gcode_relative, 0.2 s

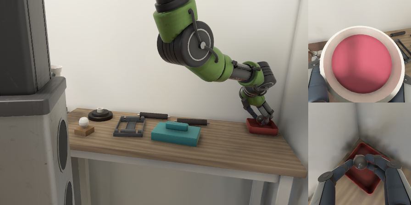R 382 -762 45, 18 -54 -82, -95 -32 1, 27, tips 0 -22 146, 12 21 146, -12 22 147. L 527 26 173, 55 -48 -69, -65 -76 0, 81, tips 0 50 145, 12 -46 147, -12 -50 146. Base. Camera -416 -183 369, 94 -19 -29, -19 -98 2

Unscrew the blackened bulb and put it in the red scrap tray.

T1 G91 G1 X-2.9 Y2.6 Z-8.1 A0.0 B0.0 C0.0 S11.4
T1 M100 (thumb) 0.0 -1.5 0.5
T1 M100 (index) 0.0 1.3 1.0
T2 G91 G1 X0.0 Y0.0 Z0.0 A0.0 B0.0 C0.0 S66.4
